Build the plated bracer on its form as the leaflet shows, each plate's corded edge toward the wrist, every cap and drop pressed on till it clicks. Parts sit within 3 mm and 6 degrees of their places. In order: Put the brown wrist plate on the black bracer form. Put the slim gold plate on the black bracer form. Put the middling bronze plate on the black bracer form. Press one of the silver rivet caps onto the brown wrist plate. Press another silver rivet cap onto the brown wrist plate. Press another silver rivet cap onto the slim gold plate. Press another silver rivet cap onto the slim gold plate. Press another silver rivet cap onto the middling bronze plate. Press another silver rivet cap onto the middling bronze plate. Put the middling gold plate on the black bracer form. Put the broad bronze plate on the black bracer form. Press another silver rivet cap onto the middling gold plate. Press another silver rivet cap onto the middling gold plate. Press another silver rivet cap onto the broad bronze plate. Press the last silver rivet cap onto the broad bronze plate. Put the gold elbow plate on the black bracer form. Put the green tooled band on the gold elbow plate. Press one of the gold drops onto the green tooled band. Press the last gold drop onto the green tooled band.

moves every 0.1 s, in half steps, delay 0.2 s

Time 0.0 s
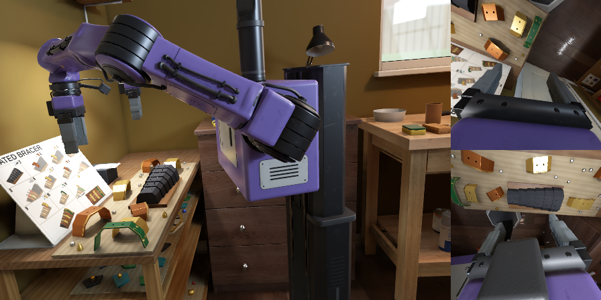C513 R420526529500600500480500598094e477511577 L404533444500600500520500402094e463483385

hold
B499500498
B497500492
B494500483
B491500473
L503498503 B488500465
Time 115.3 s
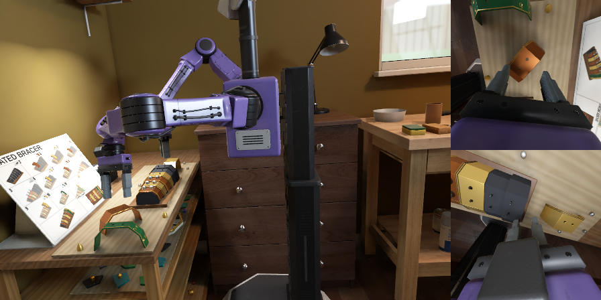C513 R430576576500600500455500590026e481467616 L409582479500597474406509532064e454513425

L502496488518530497500
L502496488518530497500
L502496488518532496500
L504496489518532496500
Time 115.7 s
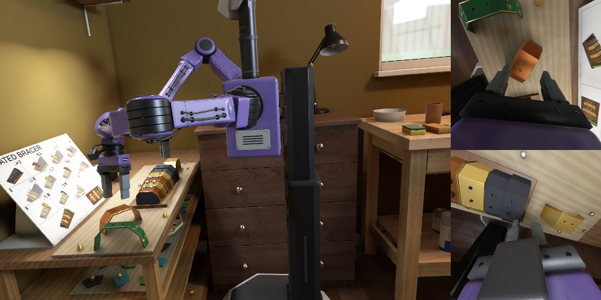C513 R430576576500600500455500590026e481467616 L409581478498599484413506549064e459514419

L503496491518532496500
L503498491516530495500
L503504491515526494500
L503512492512520496500
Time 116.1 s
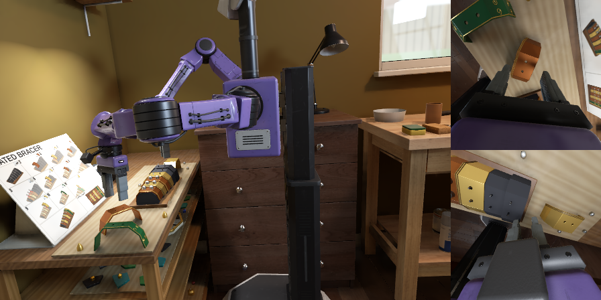C513 R430576576500600500455500590026e481467616 L410580476498600495423502564064e464515415

L501520496508512496500
L501524498
L501522498
L502516501
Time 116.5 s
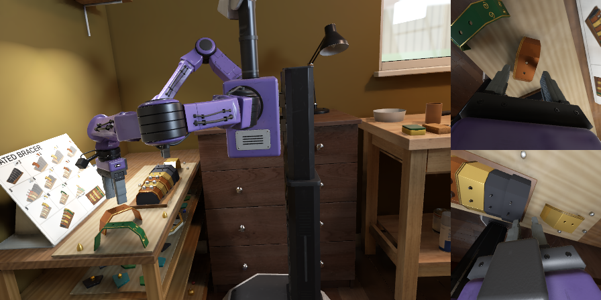C513 R430576576500600500455500590026e481467616 L410583475500600500429500571064e466516414

hold
L500504500
hold
hold
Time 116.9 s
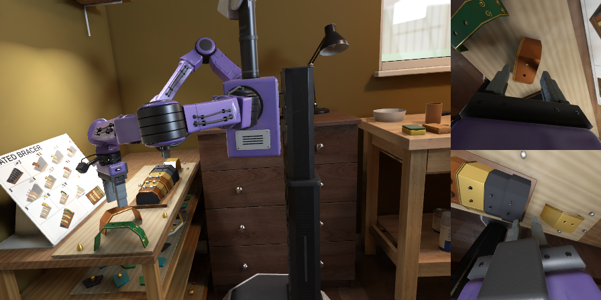C513 R430576576500600500455500590026e481467616 L410585475500600500429500571064e465517414

hold
L504514501500504500500
L506528502500506500500
L506534502500506500500
L502528501
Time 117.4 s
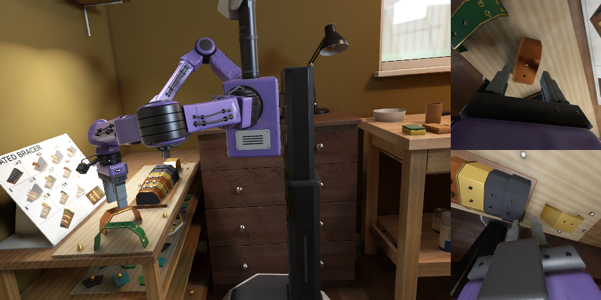C513 R430576576500600500455500590026e481467616 L410587475500600500430500572064e465517414

L500518500
hold
hold
hold
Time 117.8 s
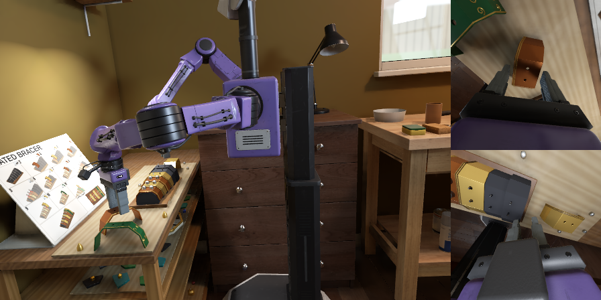C513 R430576576500600500455500590026e481467616 L411591475500600500431500573064e465519414

L500500500500500500497
L500500500500500500496
hold
L502500501500500500497
hold
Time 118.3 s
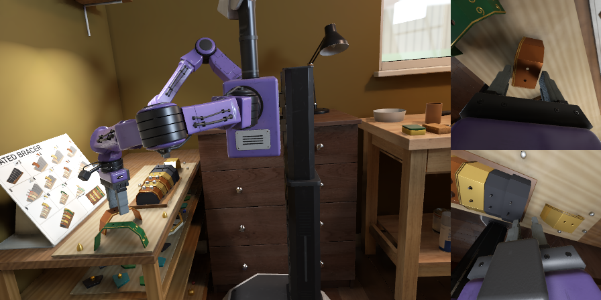C513 R430576576500600500455500590026e481467616 L411591475500600500431500573060e465519414

L500500500500500500497
hold
L500500500500500500497
hold
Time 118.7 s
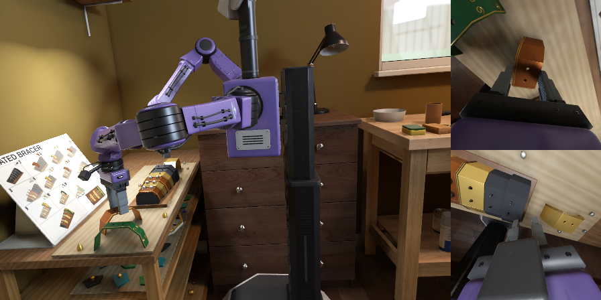C513 R430576576500600500455500590026e481467616 L411591475500600500431500573054e465519414

L500500500500500500497
hold
L500500500
L500500500500500500497
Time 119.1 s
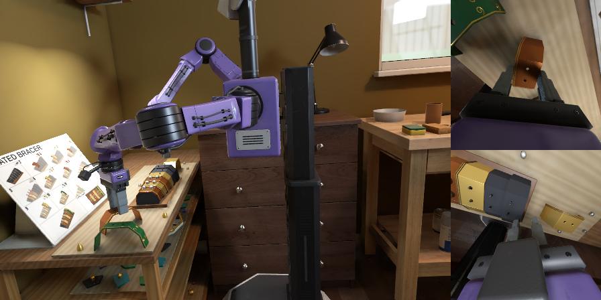C513 R430576576500600500455500590026e481467616 L411591475500600500431500573049e465519414

hold
hold
L500500500500500500497
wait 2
R501498504500498500500 L500496500500500500497
R503494511500494500500 L500492500
R506492534500484500500 L501484503500502500500
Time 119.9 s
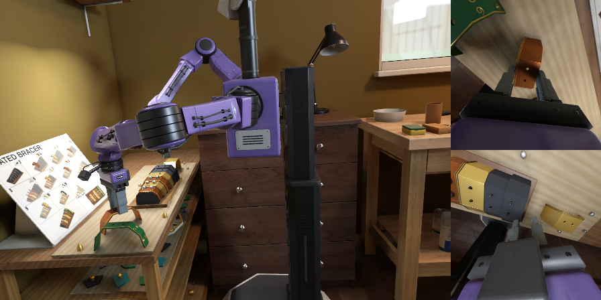C513 R430576576500600500455500589026e481467616 L411591475500600500431500573044e465519414

R511492561500472500500 L503476505
R515498594500458500500 L504452518500506500497
R519506618500444500500 L509430537500510500496
R523514634500438500500e559542615 L513408561500518500508
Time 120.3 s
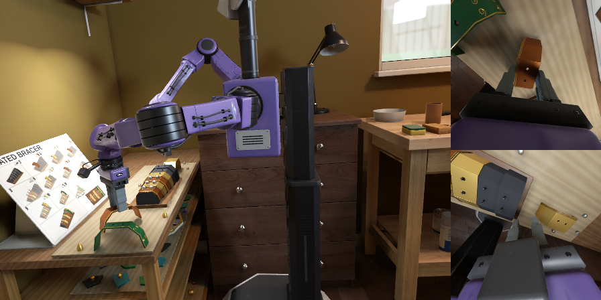C513 R431575584500600500444500583026e485468623 L411587476500600500432500573043e465517414

R524518641500434500500e567552615 L519402582500524500508
R526522642500434500500e571560608 L523410602500530500500
R524528641502434501500e569564595 L526428618500534500500
R524540637503436499500e564570585 L528452632500538500500
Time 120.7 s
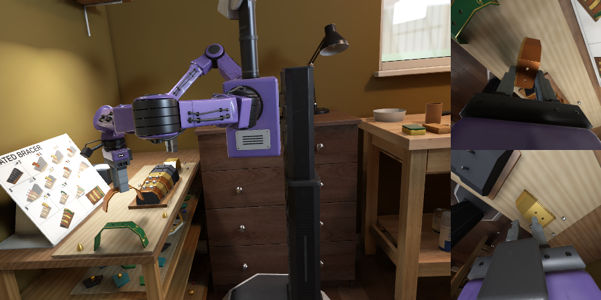C513 R434577606500600499419500559026e495475641 L413573487500600500441500581041e460512418

R521554632503438499500e557574574 L531470641501540498500
R521566625503442499500e551578563 L531484646501542498500
R520572616502446501500 L533492648500542500500
R516570596502456501500 L534496651502542501500e444498618
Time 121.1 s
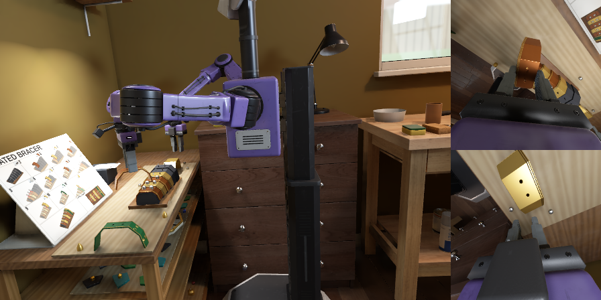C513 R437584627500600499404500528026e504486654 L417566509501600499460501591041e450507432

R513564574502466501500 L534498651502542501500
R508550545 L534500651502542501500
R505540523502490501500 L531506646502542501500
R501526509 L531520635502540501500
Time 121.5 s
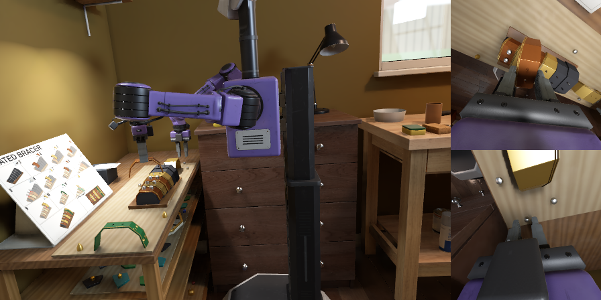C513 R439595640500600499400500507026e508496660 L422566533500600499482501598041e441506452

R499516502 L526536618502534501500
L520554585502526501500
L510566552
L504562525
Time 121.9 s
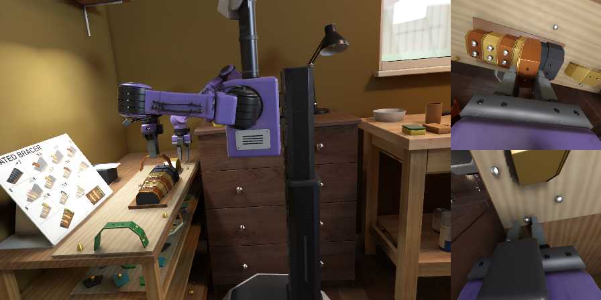C513 R440598641500600500400500506026e507497660 L426570553500600499502501600041e438508470

L501552509
L499534502
L500520500
L500510500
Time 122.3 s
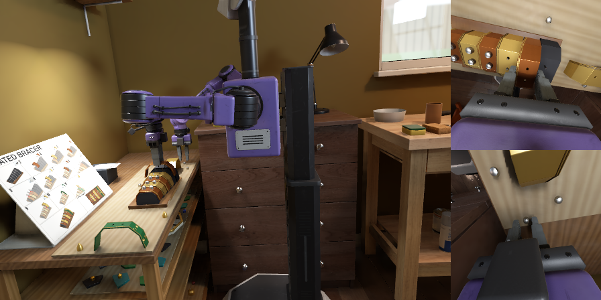C513 R439598641500600500400500506026e507497660 L426579556500600499505501600041e437513474

hold
hold
hold
L499508497500502500500
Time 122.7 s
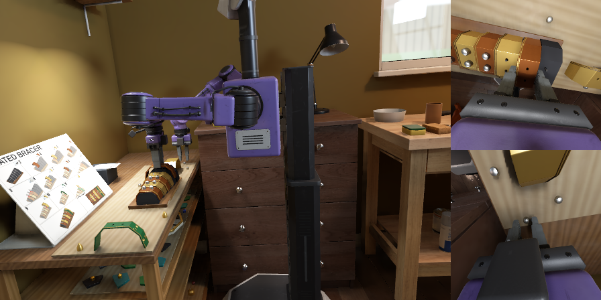C513 R439598641500600500400500506026e507497660 L426580556500600499505501600041e437514474

R500502500 L499516496
R501512498 L497520495
R501522496 L499518496
R501526496 L499512497
R501524498 L500510500
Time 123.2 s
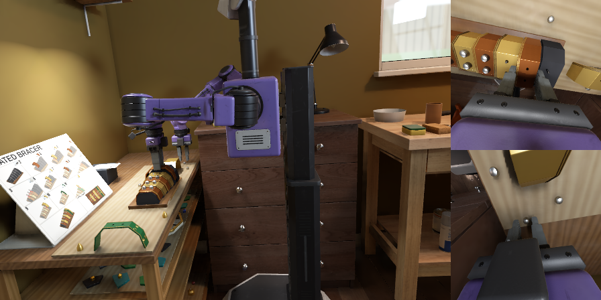C513 R439600641500600500400500506026e506497660 L426583555500600499505501600041e437515473

R500516500 L500506500
R500510500500500500483 L500504500497500501513
hold
hold
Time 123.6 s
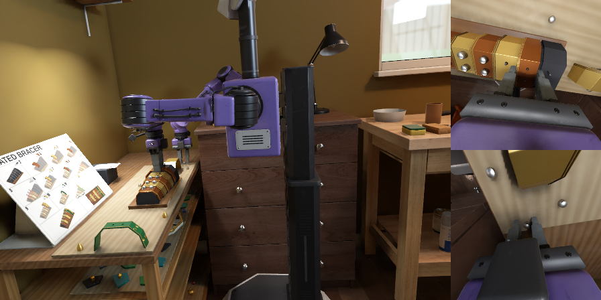C513 R440603641500600500400500506026e504498659 L426584555500600499505501600042e437515473

R499502502 L502502501500500500500
R499500502 L502500501
R500490500 L500490500
R499476496500500500490e512496502 L498476499500502500500
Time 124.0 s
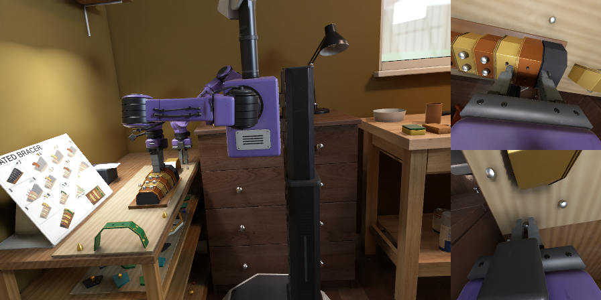C513 R439603641500600500400500506013e504498659 L426584555499600499505501600054e437515473

R497448478e515484499 L489454490500512500500
R491424457e511470493 L479442476500524500497
R486410428 L461450453500544500500
R481410405 L443470430500562500500
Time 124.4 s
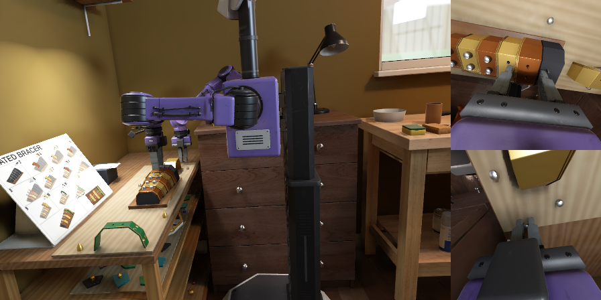C513 R439597638500600500400500506013e506496659 L425578554499600499511501599054e437512472

R478422383 L429488415501576498497
R474438369e442442447 L421498408501584498500
R473456360e430450439 L420504406500588500497
R472468356e422458430 L419504408500590500500
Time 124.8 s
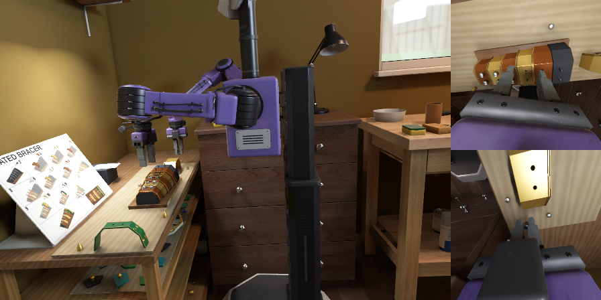C513 R436584622500600501400500506013e501486653 L415575542500600499546501589048e438508462

R472478351e419462422 L420504406500590500497
R471480347e419468414 L418504405500590500500
R471482347e420474410 L419504403500590500497
R469482346e424480405 L420506406500590500500
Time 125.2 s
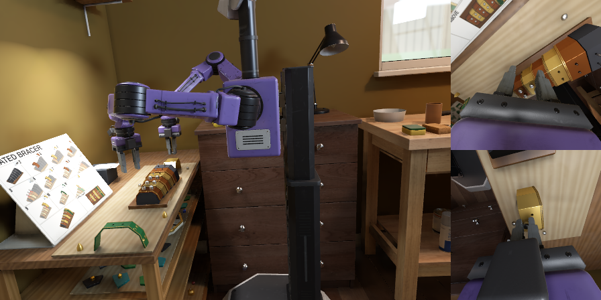C513 R432579599500600501400500506013e488479640 L402575527500600500583500556042e440507453

R469482346e430486401 L424504411500584500497
R469484346e434492396 L432504420499576502500
R471488347e439500393 L448502440499558502497
R470490349e443506392 L465502459497540501500
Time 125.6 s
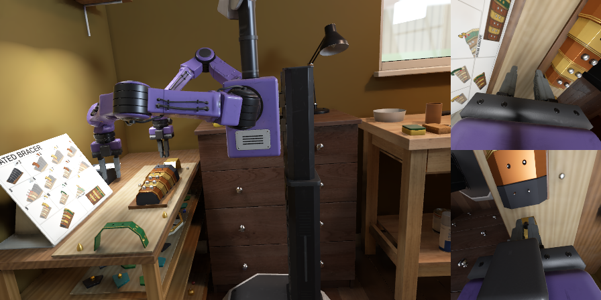C513 R427576574500600501400500506013e477476624 L390576512500600500599500513036e442506447

R474496358e450512399 L482500479498522499497
R476500376e458518410
R482508410 L499500497500504500497
R487516443
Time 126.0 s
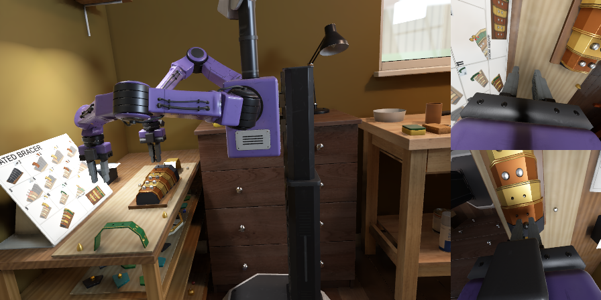C513 R423575552500600501400500505013e469477607 L386576507500600500600500495030e442506447

R492520472
R497522489
R497518497
R498512499
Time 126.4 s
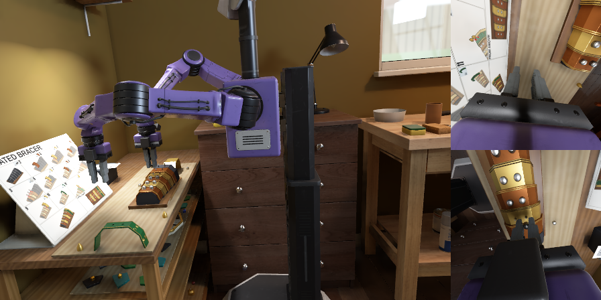C513 R422578544500600500400500505013e466480602 L386576507500600500600500494027e443506446

L500500500
hold
hold
R502508501
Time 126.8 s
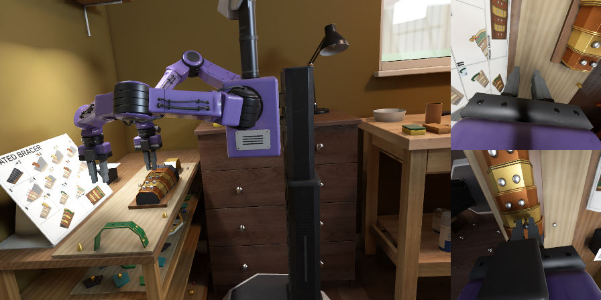C513 R422579544500600500400500506013e465481601 L386576507500600500600500494027e442506446

R504516499
R503522499
R503524499
R500524500
R500524500
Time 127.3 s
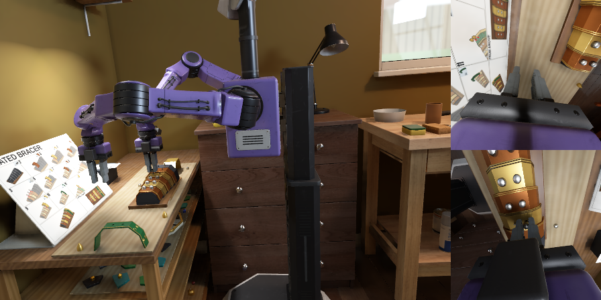C513 R422582544500600500400500506013e465482601 L386576507500600500600500494027e442506446

R500520500
hold
R500508500
R500502500
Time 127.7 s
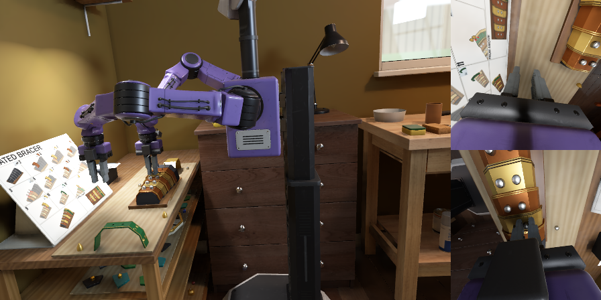C513 R422584544499600500400499505013e464483600 L386576507499600500600501494027e442506446

R500500500
hold
hold
hold
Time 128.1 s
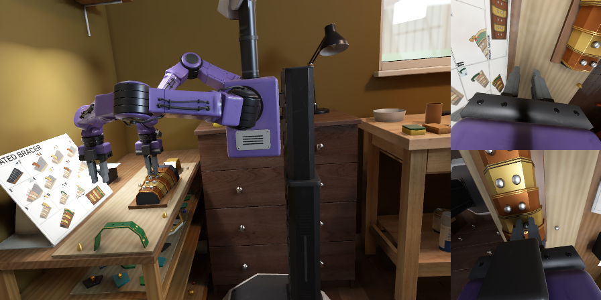C513 R422584544500600500400500505013e464482600 L386576507500600500600500494027e442506446

R500500500500500500510
R500500500500500500505
hold
hold
R502490501
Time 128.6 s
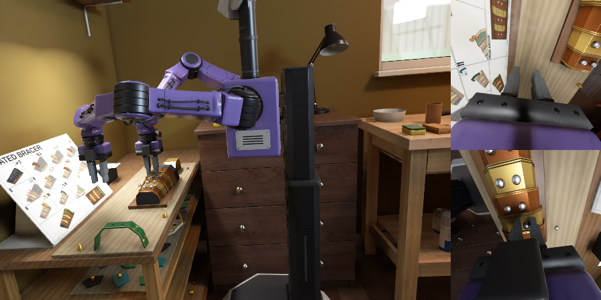C513 R422584544500600500400500505018e464482600 L386576507500600500600500494027e442506446

R501476503
R500458513 L501498503
R499446534 L502496507
R499450565500500500508e528476560 L507496523
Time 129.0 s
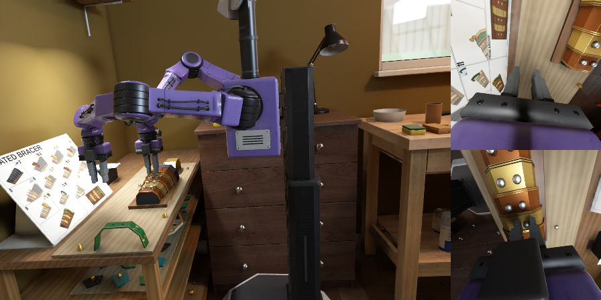C513 R422581545500600500400500505018e465481601 L386576507500600500600500494027e442506446

R502466600e533482583 L513502551
R502486627e537492597 L523514582
R502500644e542500603 L530526611
R502510651 L535538630
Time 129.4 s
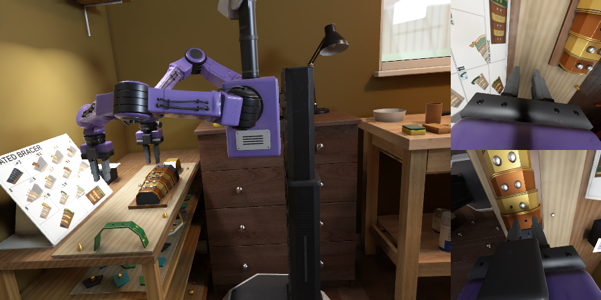C513 R422575558500600500400500506026e470477612 L388577513500600500600500494027e441506450

R504514653 L538544637
R504516653 L540546640
R503518655e552524591 L539546642
R503520655e553530587 L539546642
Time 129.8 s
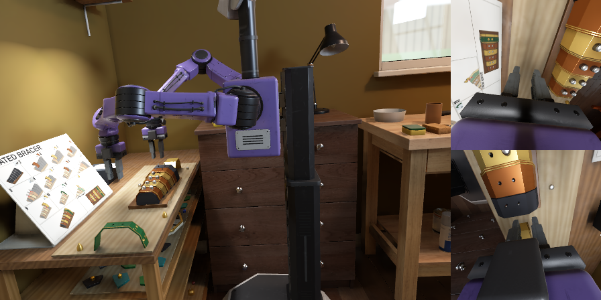C513 R422577582500600499400500505026e477479629 L393583534500600499600500495027e438510466

R501520654e555534582 L539546642
R502522652e554536573 L535548628
R502522652e552540566 L530546607
R502534644 L521544575
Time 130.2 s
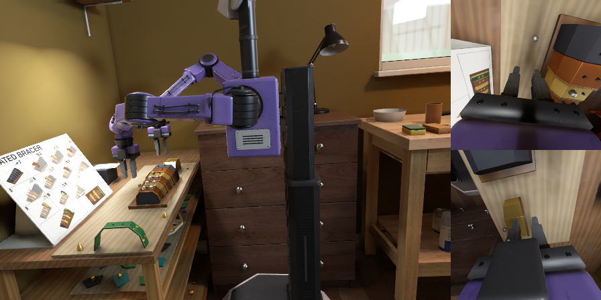C513 R421580606500600499400500505026e486484642 L398590556500600499600500494027e438516485

R502548632 L511538544
R502566606 L504532518
R502574577 L500522506
R502572545
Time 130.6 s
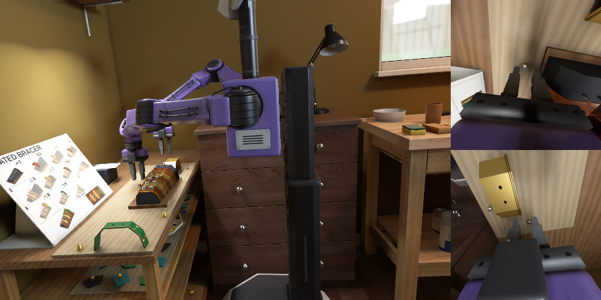C513 R421586628500600499400500505026e491491650 L401597566500600499600500495027e441522495

R501560522 L500506500
R501542509
R499526502
hold
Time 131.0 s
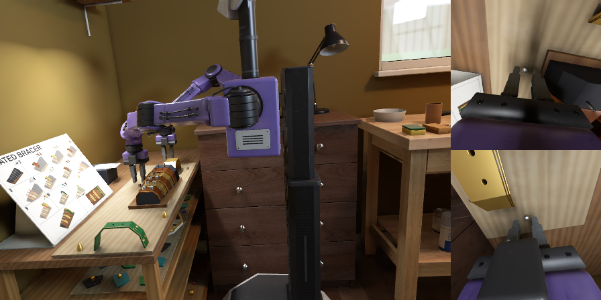C513 R421597634500600500400500505026e489496651 L401598566500600500600500494027e441523495

R500506500
hold
hold
hold
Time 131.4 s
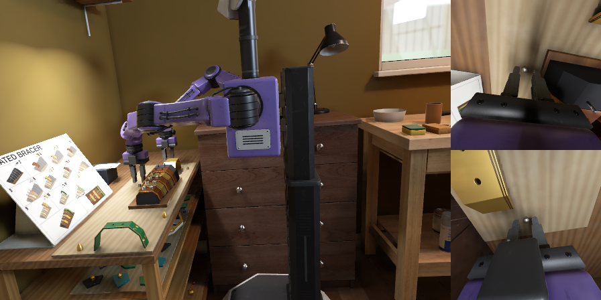C513 R421599634500600500400500505026e489496651 L401599566500600500600500494027e441523495

L497510497
L495520496
L495526496
L499526497
L501518498
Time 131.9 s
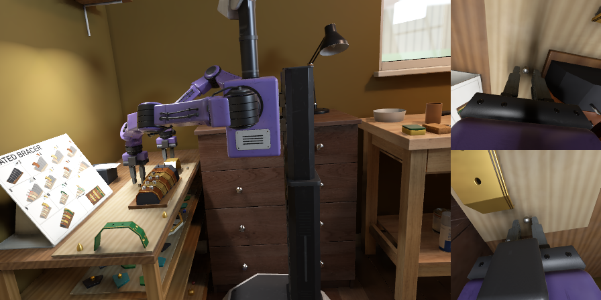C513 R421599634500600500400500505026e489496651 L400601566500600500600500494027e441524496

L500510500
hold
L500502500
hold
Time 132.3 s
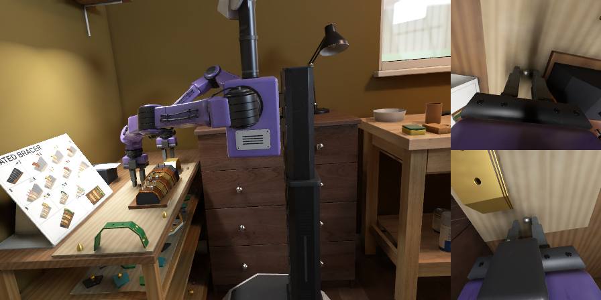C513 R421599634500600500400500505026e489496651 L400603566500600500600500494027e441525496

L500502500500500500482
hold
hold
hold
hold
